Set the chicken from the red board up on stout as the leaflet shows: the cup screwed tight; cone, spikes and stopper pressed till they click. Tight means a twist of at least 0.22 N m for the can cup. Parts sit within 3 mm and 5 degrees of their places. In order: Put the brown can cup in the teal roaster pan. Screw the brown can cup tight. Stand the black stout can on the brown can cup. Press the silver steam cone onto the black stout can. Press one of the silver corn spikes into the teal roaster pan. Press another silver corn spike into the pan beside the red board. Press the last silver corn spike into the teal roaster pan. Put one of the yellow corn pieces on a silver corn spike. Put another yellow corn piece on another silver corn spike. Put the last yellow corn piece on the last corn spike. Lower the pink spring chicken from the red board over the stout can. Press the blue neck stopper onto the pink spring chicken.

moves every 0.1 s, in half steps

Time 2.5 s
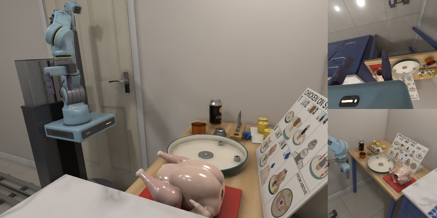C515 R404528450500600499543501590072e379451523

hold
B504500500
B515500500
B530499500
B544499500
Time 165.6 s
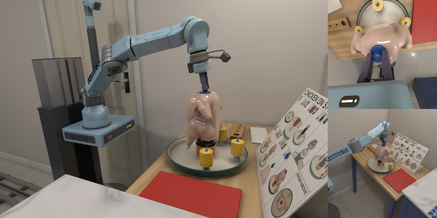C515 R537530426518598492457501410020e453501455

R500488502
hold
R498488502
hold
hold
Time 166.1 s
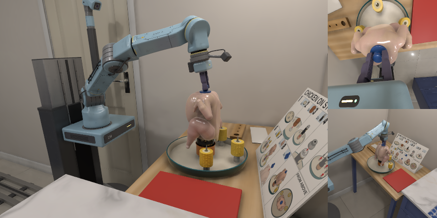C515 R537530426517598492457500410020e453500455

hold
R498492504
hold
hold
R498494502
R498496502
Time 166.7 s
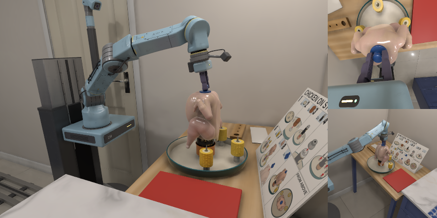C515 R537530426518598492457500410020e453500455

R498498502
R498500502
R498500502
hold
hold
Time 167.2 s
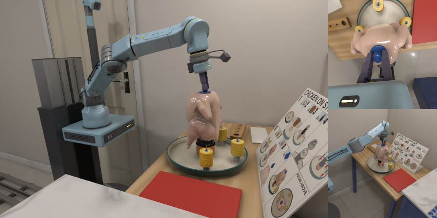C515 R537531426518598492457501410020e452500454

R500500500500500500510
R500500500500500500505
hold
hold
R498500498500500502507
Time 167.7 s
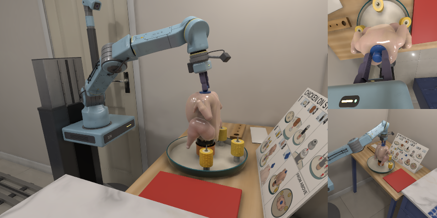C515 R537530426518598492457501410025e453500454

R496500494
R496492494
R494476498498500500500e500496502
R494460506498500496503e492488502
R492454512496500492500e478476499
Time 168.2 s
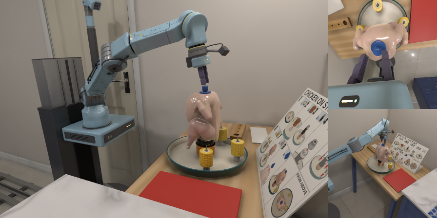C515 R535524426519598491457500410035e452499455

R491458520492500486509e454468493
R493470528489500476500
R495480532487500470511
R495482536485500468500
R495480538485500468510
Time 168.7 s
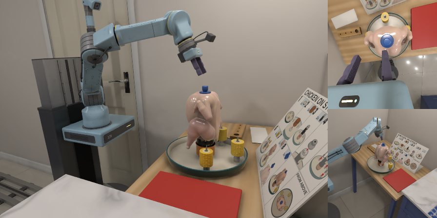C515 R534517435542588479457499410054e435490451

R493480538485500468500
R495480536487500468509
R495482534489500470500e450484499
R495486528491500476504e462488499
R497488520492500482500e472488501
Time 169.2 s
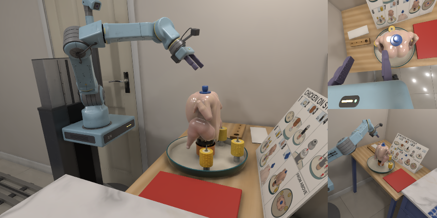C515 R533512444564571470457500410071e420484451

R498490516494500488500e482490504
R498496508496500492500
hold
R500500500
hold
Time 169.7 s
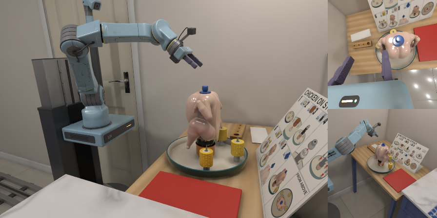C515 R532511445567567468457500410071e417482452

hold
hold
hold
hold
hold
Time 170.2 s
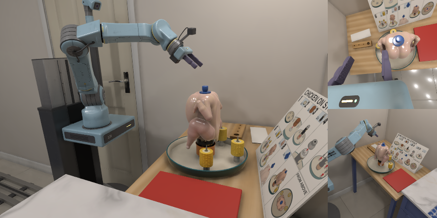C515 R532511445567567468457500410071e418482452

done
